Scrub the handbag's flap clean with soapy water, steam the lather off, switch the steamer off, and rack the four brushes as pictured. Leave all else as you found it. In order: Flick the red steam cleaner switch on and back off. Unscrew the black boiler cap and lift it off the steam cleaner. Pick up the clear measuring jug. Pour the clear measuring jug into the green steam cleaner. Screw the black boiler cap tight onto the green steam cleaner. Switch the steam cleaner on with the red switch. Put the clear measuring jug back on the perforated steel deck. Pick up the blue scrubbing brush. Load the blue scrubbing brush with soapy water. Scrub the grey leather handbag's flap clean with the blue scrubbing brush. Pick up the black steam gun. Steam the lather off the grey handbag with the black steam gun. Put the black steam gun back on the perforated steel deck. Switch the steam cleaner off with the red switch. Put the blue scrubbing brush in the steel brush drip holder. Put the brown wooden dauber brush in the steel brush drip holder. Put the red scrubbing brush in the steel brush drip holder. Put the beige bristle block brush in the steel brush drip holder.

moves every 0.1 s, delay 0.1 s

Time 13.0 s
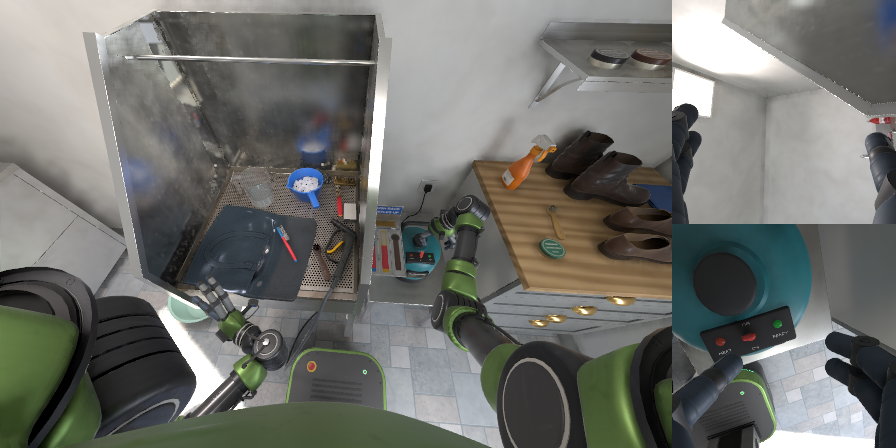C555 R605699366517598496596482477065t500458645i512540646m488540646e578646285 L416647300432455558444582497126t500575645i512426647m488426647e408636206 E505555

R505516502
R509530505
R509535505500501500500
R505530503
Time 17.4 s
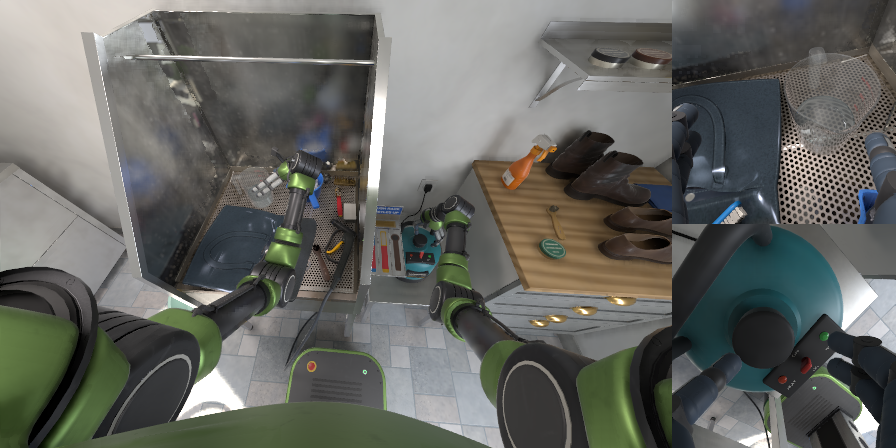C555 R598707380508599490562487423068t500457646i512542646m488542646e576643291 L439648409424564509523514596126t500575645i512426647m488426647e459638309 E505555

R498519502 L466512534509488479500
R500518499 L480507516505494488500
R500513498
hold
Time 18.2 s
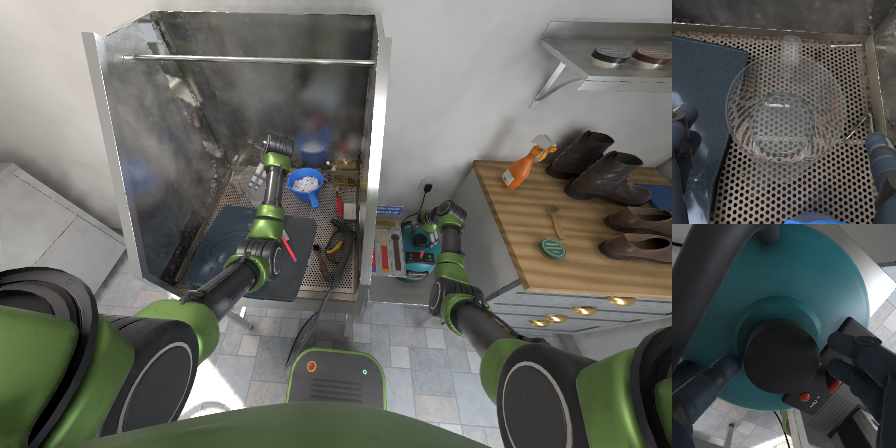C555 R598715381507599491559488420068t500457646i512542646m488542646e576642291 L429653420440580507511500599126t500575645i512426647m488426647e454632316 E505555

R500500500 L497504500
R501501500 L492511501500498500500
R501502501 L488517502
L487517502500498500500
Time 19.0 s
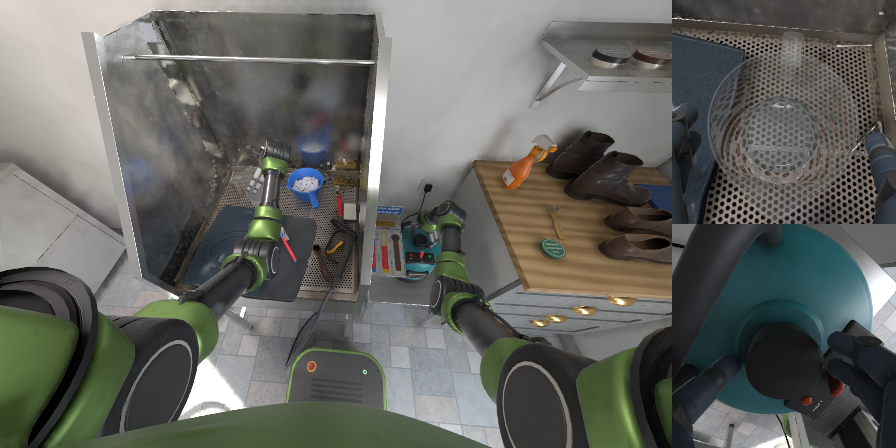C555 R598716382507599491559488420068t500457646i512542646m488542646e577641292 L424660422440580505509500600126t500575645i512426647m488426647e452632316 E505555

L492510499
L495506500
hold
hold
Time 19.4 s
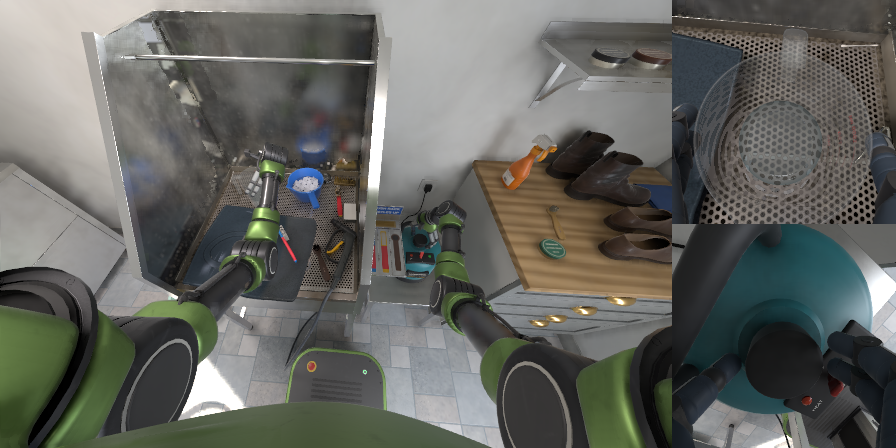C555 R598716382507599491559488420068t500457646i512542646m488542646e577641292 L422664422440580505509500600126t500575645i512426647m488426647e451633316 E505555

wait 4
L500498499
hold
hold
R500498499498500499500t500505500i500495500m500495500 Lt500495500i500505500m500505500
R500498499497500498500
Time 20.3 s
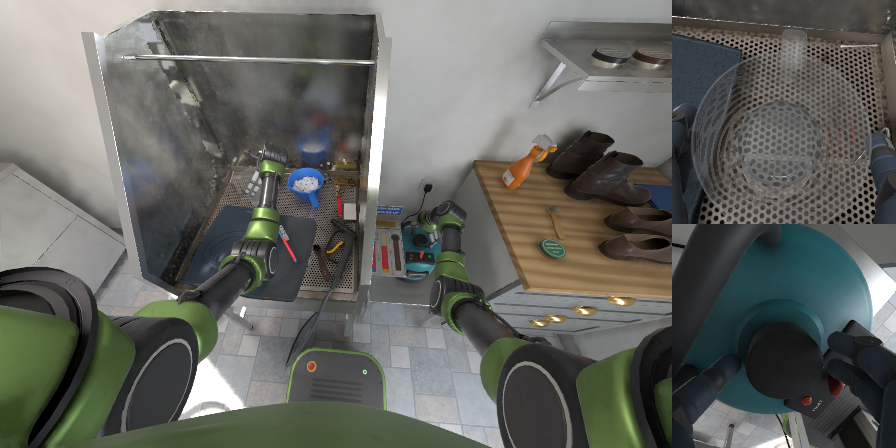C555 R598716382507599490559488420067t500458646i512541646m488541646e577641292 L422663422440580505509500600126t500574646i512427647m488427647e451633316 E505555

R499497499497500498500i500495500m500495500 Lt500495500i500505500m500505500
R499498499t500505500i500495500m500495500 Lt500496500i500504500m500504500
Rt500505500i500495500m500495500 Lt500495500i500505500m500505500
R500499499500499500500t500500499i500495500m500495500 Lt500499500
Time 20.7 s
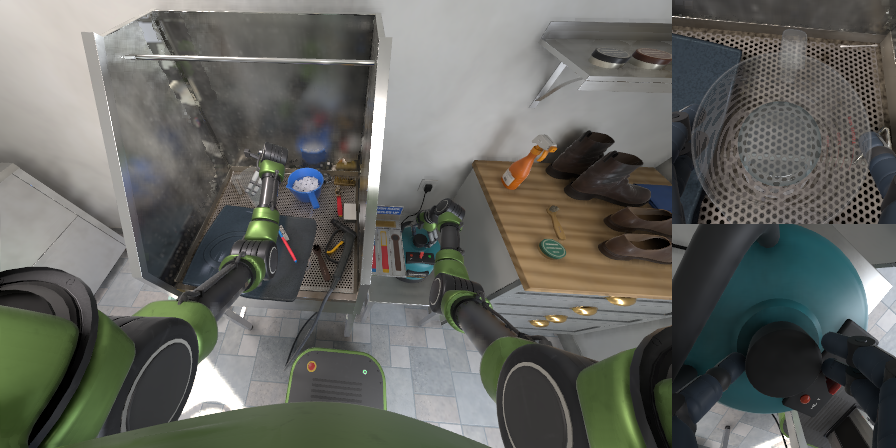C555 R598715382509599487558485420057t500462646i512536646m488536646e577640294 L422663422440580505509500600119t500569646i512433647m488433647e451633316 E505555

R500499498500491500500i500495500m500501500 L499496498t500501500i500499500m500504500
R500499498500481500500t500506499i500497500m500496500 L500494498500501500500m500504500
R499499499500468500500t500520496i500489498m500487498 L500493498500504500500m500504500
R499499499500457500500t500531491i500481495m500478495 L500494498501509500500t500491502i500506501m500503501
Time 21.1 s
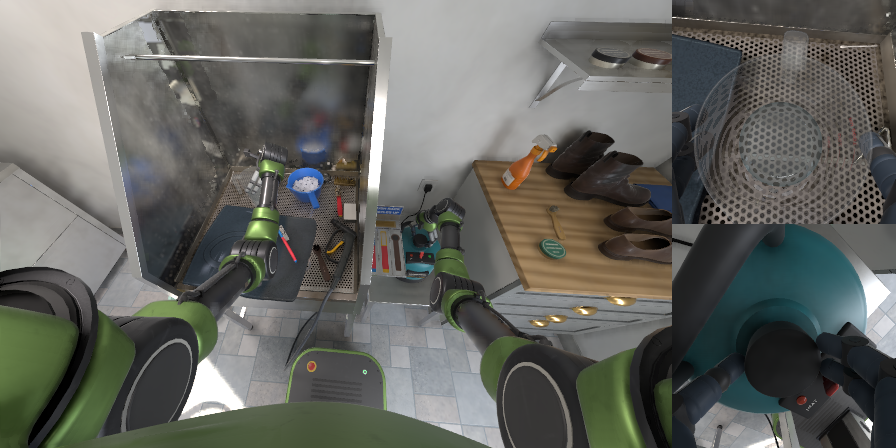C555 R599715382511599489568484428054t500463645i512532647m488535647e577639295 L422662422440580505509500600118t500570645i512432647m488437647e451633315 E505555

R499499497500449500500t500533489i500479494m500476494 L499496497501516500500t500477504i500517503m500513502
R500499497500445500500t500533489i500477493m500475493 L499497496501522500500t500465503i500527503m500524502
R501499497500444500500 L499497496500525500500t500464502i500529503m500529502
R501499497500443500500m500475493 L499497497500526500500t500465501i500531502m500531501
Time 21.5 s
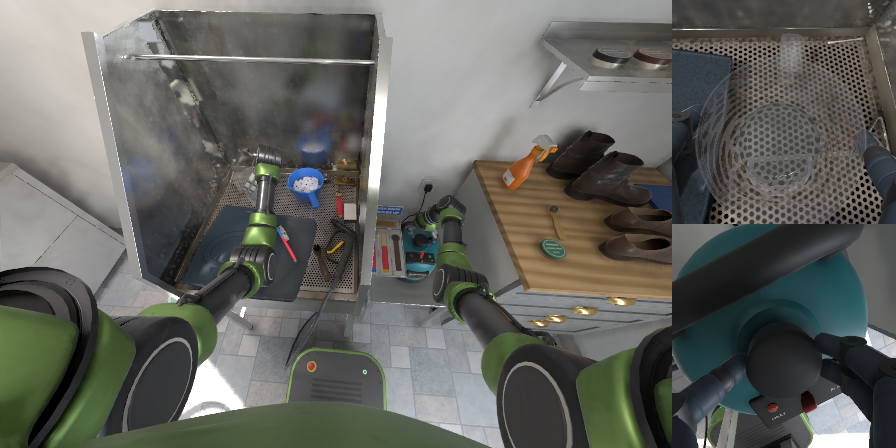C555 R598715382516599496595484474050t500465645i512531646m488534646e580634300 L422662421442580517528500596111t500564646i512435647m488437647e449638310 E505555

R502498497500444500500 L499497497500527500500t500466501
R502498497499444500500 L500497497500527500500
R503499497499445500500 L500497497501527500500
R503499497499445500500 L500497497501527500500
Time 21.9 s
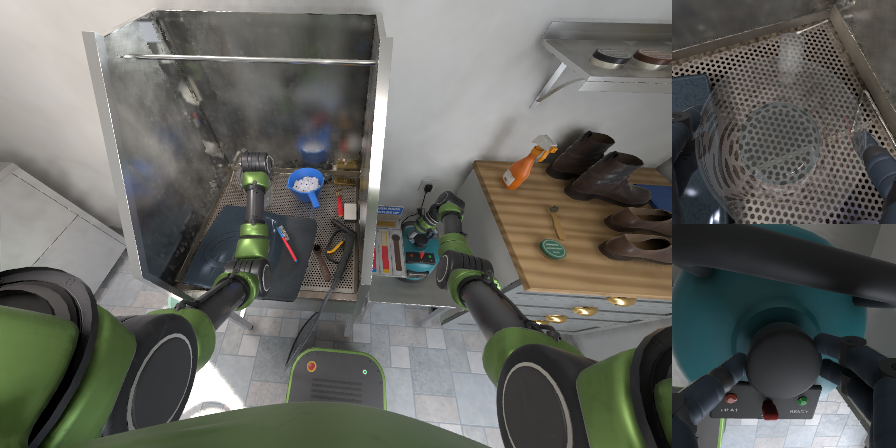C555 R598715382514599507589485543050t500465645i512531646m488533646e581627308 L422662421451580535559500581111t500564646i512435647m488437647e445642304 E505555

R504499498500445499500 L499497497501527500500
R504498498500445499500 L499497497500527500500
R505498498500444499500 L499497498500527500500
R505499498500444499500 L500497499500527500500
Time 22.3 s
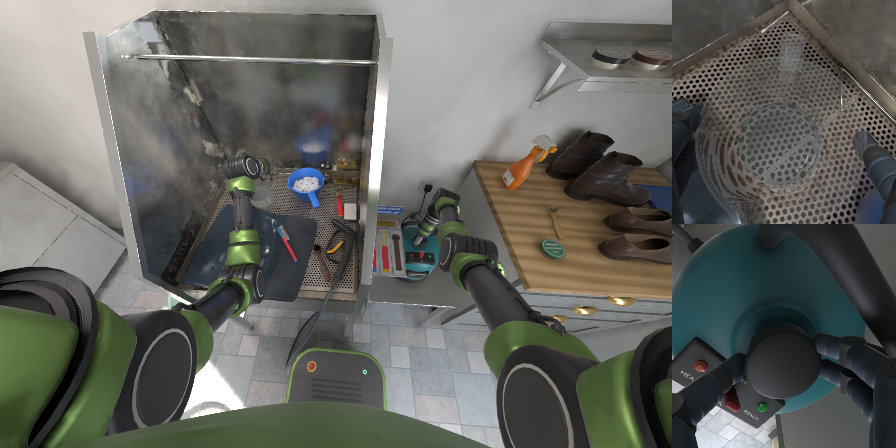C555 R598715382507599514547485587050t500464645i512530646m488533646e581619315 L421662421465580548581500559111t500564646i512435647m488437647e441643302 E505555

R505499499501445499500 L500497499501527501500
R505499499501445499500 L499497498501527500500
R506499500501445499500 L499497498501527500500
R506499501501445499500 L499497498500527500500
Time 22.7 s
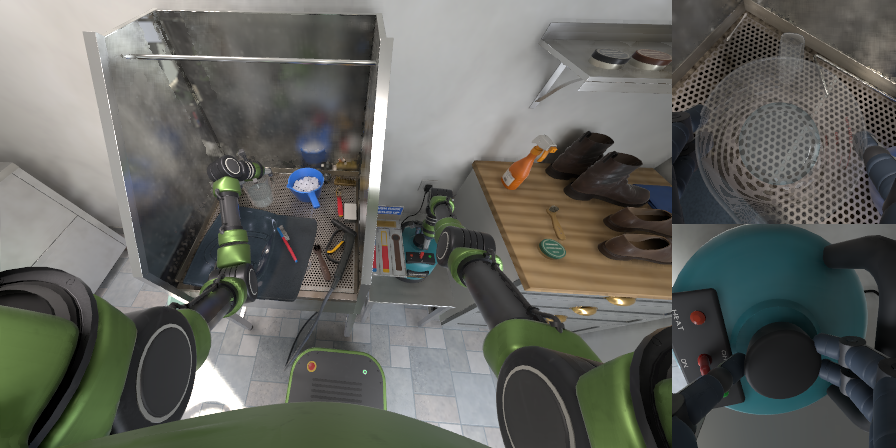C555 R598715381498599515494485599050t500465645i512530646m488533646e578622314 L421662421479580556594500535111t500564646i512435647m488437647e436642303 E505555

R506499501502445499500 L499498499500527500500
R505499502502445499500 L500498499500527500500
R505499502502445499500 L499497499500527500500
R505499503502445499500 L499497499500527500500
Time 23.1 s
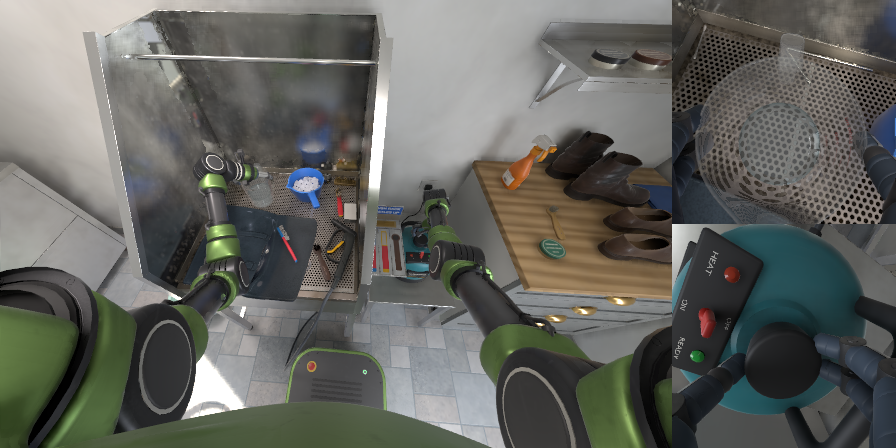C555 R598715381488599510432484571050t500465644i512531646m488533646e575629308 L421662421500580560600500501111t500564646i512435647m488437647e431637308 E505555

R504499504502444499500 L499497499500527500500
R504499504502444499500 L499497499500526500500
R503499504502444500500 L499497499500522500500
R503499504502445500500 L500498499500517500500
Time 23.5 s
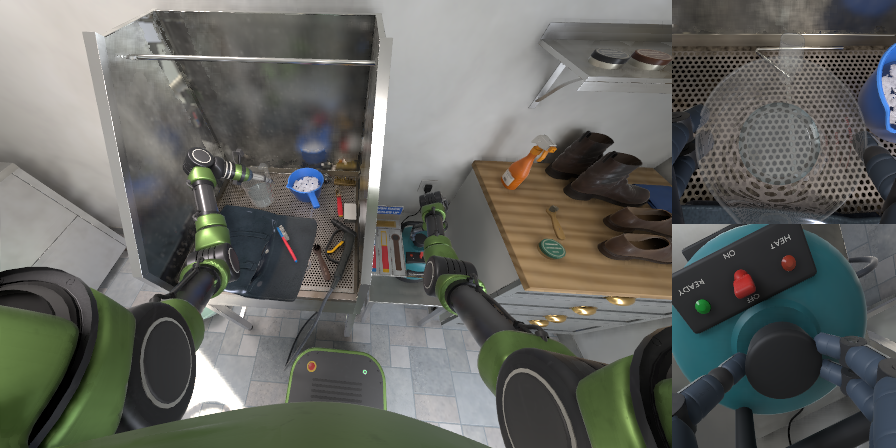C555 R599715381484599503404484525050t500465644i512531646m488533646e573636301 L421662421516580558597500474111t500564646i512435647m488437647e425630314 E505555

R502499504502445500500 L500501499500510500500
R501499504502446500500 L500504499
R501499504502453500500 L500505499
R500499504502463500500
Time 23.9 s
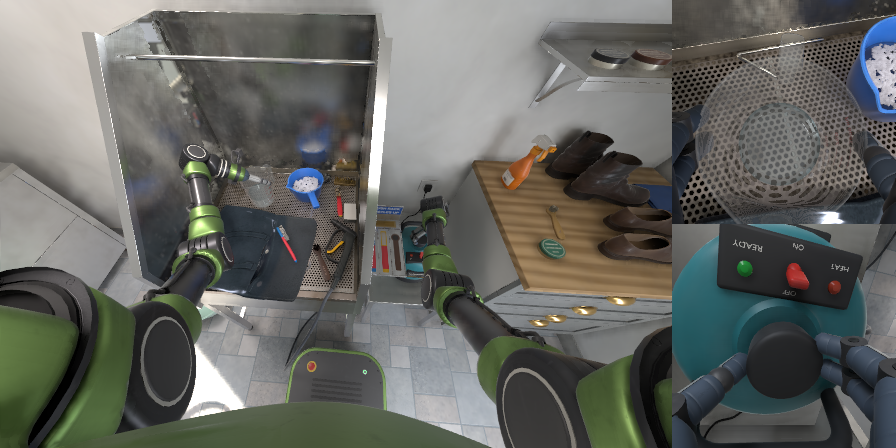C555 R599715381485599493408484465050t500466644i512532646m488534646e572641295 L420662421523580556593500463111t500564646i512436647m488438647e423627317 E505555

R500499503501477500500
Rt500531490i500476493m500474493
R499499502501496500500 L499504498
hold
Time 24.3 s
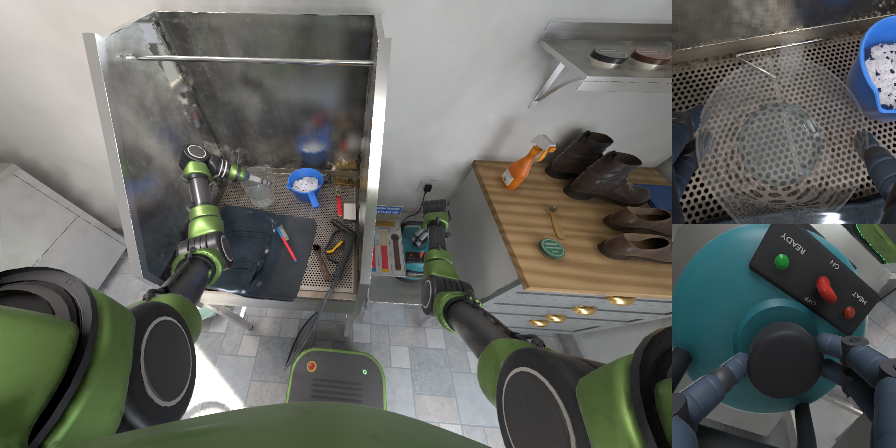C555 R599715381488599490420484442050t500466644i512532646m488534646e571642294 L420662422523580556593500462111t500565646i512436647m488438647e423627317 E505555

hold
hold
Rt500516497i500487498m500486498 L499503498t500483502i500515502m500515502
R498499501501501500500t500499500i500499500m500499500 L499500497t500501500i500500501m500500501
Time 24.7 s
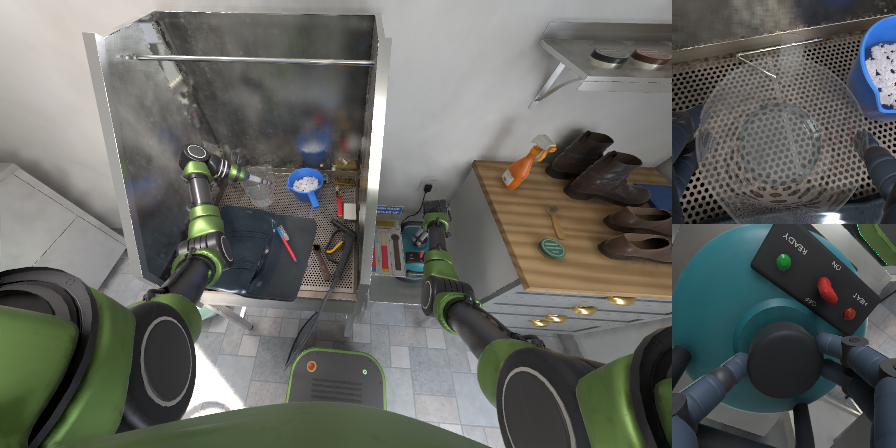C555 R599715381488599490420484442050t500466644i512532646m488534646e571642294 L420662422523580556593500462111t500565646i512436647m488438647e423627317 E505555

R498499500501507500500t500499500i500501500m500501500 L498491491t500501500i500499500m500498500
R498500500501515500500t500498500i500502500m500502500 L498480485500500500500t500502501i500497500m500497500
R499499500501526500500t500497500i500503500m500503500 L500470480503500503500t500502501i500497500m500497500
R499499499500535501500t500495500i500507500m500506500 L506468479507500507500t500507500i500493500m500491500
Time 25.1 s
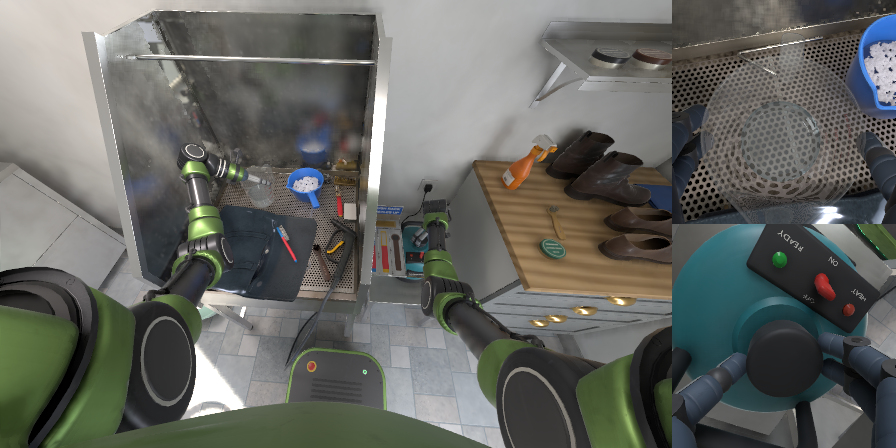C555 R599715381487599492415485450056t500463644i512535646m488537646e571642293 L420659418522580556593500463116t500568645i512433647m488436647e423629314 E505555

R500499498500541501500t500495501i500507500m500504500 L516476481513501515500t500507500m500491500
R501499498500543500500t500496501i500505500 L525487485518503522500
R501499498500544500500t500498501i500502500 L529498489519507529500
R501499499500544500500 L528505493516511532500
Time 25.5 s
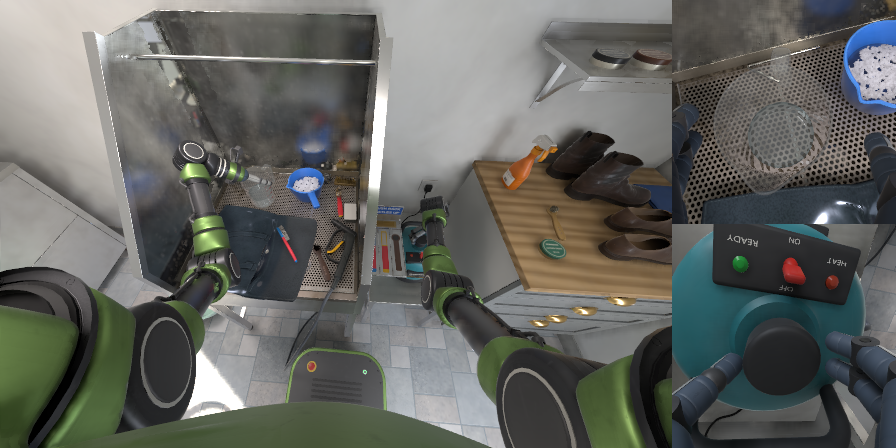C555 R598715381484599500401484499067t500457645i512541646m488541646e572639298 L426652413507572569588527462126t500575645i512426646m488426647e431640305 E505555

R500499499500544500500t500501500 L525510497510515534500
R500499499500544500500 L523513501506517535500
R500499498499544500500 L521515506502519535500
R500499499499544500500 L521516509499520535500
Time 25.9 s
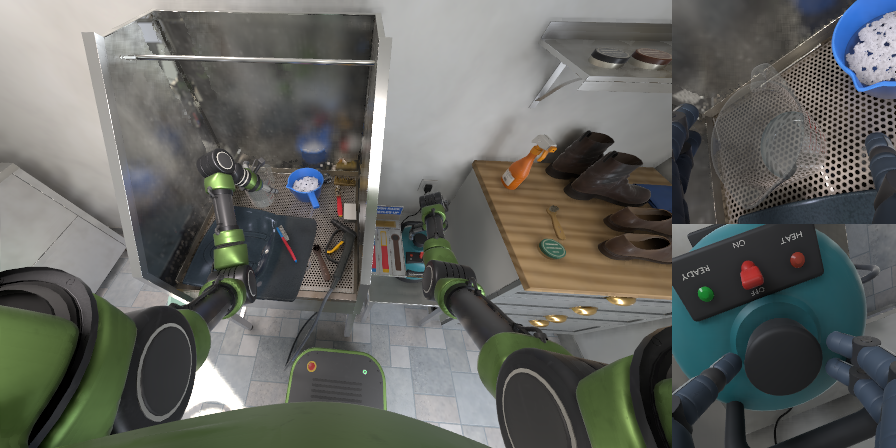C555 R598715381486599508413484547066t500458645i512541646m488541646e573634303 L433656413494564576562562452126t500575646i512426646m488426647e440643301 E505555

R500499498499543500500 L520516511496520535500
R500499498500543500500 L520516511494519535500
R500498498500543500500 L518515508492518535500
R500498498500544500500 L516515504491516535500
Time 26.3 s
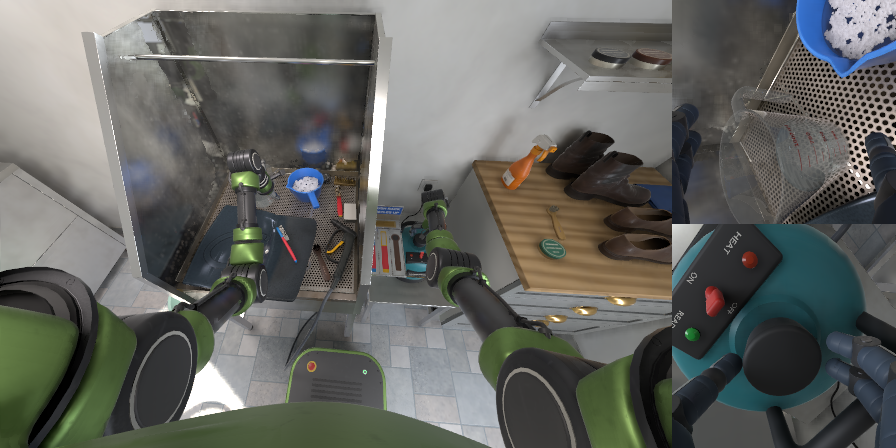C555 R598715381491599514447484583066t500458645i512541646m488541646e575628308 L439661417485564575521576439126t500575646i512426646m488426647e447642305 E505555

R499498498500544500500 L512515497491515536500
R499498498500544500500 L508514491490514537500
R499498498500544500500 L503511486490513537500
R500498498500543500500m500502500 L499508484489511537500
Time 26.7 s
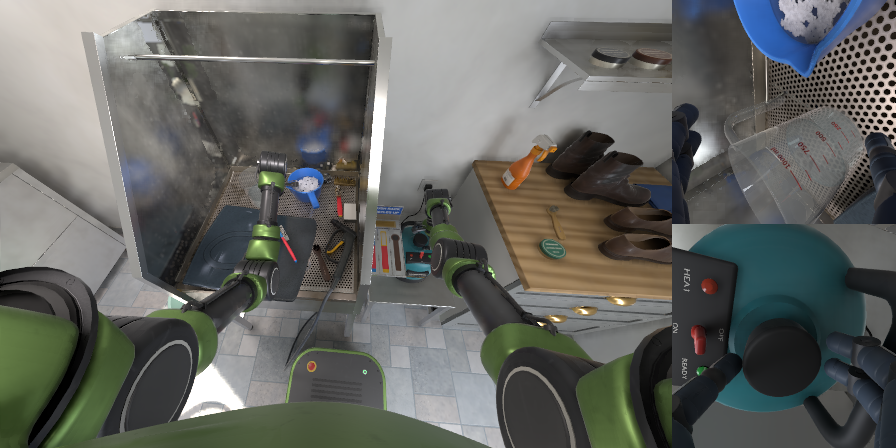C555 R598715381498599516487484598066t500458645i512541646m488539646e577624312 L442666416473564572484571431126t500575646i512426646m488426647e454642304 E505555

R500498498500537500500 L495503483489510537500
R500498498500529500500 L492499484488509537500
R500498498500518501500 L489494487487508537500
L487491491485506537500
